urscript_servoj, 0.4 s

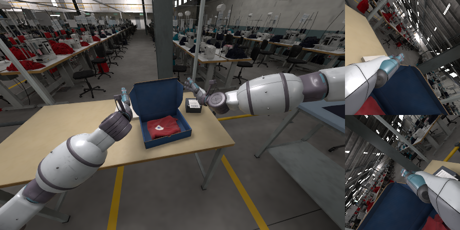R joints -41 123 46 113 149 29 43, 817 -171 256, 44 89 -12, 88 -45 -15, 35, tips 72 128 92, 38 178 119, 6 189 126. L joints 67 37 -47 123 -3 -62 149, 787 37 253, 66 -74 -12, -72 -67 18, 35, tips 72 -128 92, 37 -177 119, 6 -190 126. Torso joints 431. Base. Camera 222 -17 575, 76 -15 -63, -20 -98 0
servoj([-0.7139, 2.1454, 0.7961, 1.9784, 2.6007, 0.5100, 0.7514]) # right
rq_move(179) # right
set_thumb([0.072, 0.128, 0.092]) # right
set_index([0.038, 0.178, 0.119]) # right
set_middle([0.006, 0.189, 0.126]) # right
servoj([1.1623, 0.6435, -0.8217, 2.1412, -0.0447, -1.0865, 2.5948]) # left
rq_move(180) # left
set_thumb([0.072, -0.128, 0.092]) # left
set_index([0.037, -0.177, 0.119]) # left
set_middle([0.006, -0.190, 0.126]) # left
set_torso([0.431])
set_base([0.000, 0.000, 0.0000])

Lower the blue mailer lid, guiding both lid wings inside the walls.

servoj([-0.7087, 2.1623, 0.7902, 1.9932, 2.6220, 0.5345, 0.7397]) # right
rq_move(180) # right
set_thumb([0.073, 0.128, 0.092]) # right
servoj([1.1752, 0.6240, -0.8409, 2.1383, -0.0599, -1.1054, 2.6016]) # left
set_base([0.000, 0.000, -0.0002])
